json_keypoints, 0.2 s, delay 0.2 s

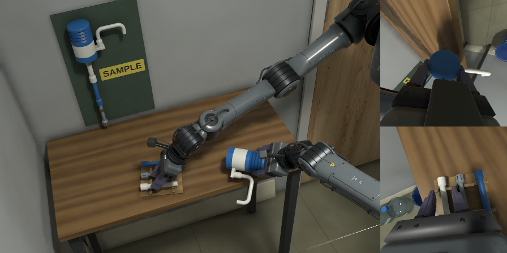R 806 -139 830, 57 -14 -81, -25 -97 0, 40. L 476 -64 860, 34 -66 -67, 50 73 -46, 68. Base. Camera 902 807 1947, -17 -70 -69, -95 30 -7
{"right": {"points": [737.6, -122.1, 927.2, 813.0, -110.3, 830.0, 798.3, -168.1, 829.9]}, "left": {"points": [435.7, 14.7, 941.2, 498.4, -31.8, 840.0, 453.9, -96.2, 880.4]}, "base": [0.0, 0.0, 0.000]}

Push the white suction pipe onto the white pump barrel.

{"right": {"points": [738.3, -122.1, 903.0, 809.1, -129.6, 805.8, 804.1, -149.0, 805.8]}, "left": {"points": [435.5, 15.2, 941.4, 495.9, -35.1, 842.6, 456.4, -92.2, 878.5]}}
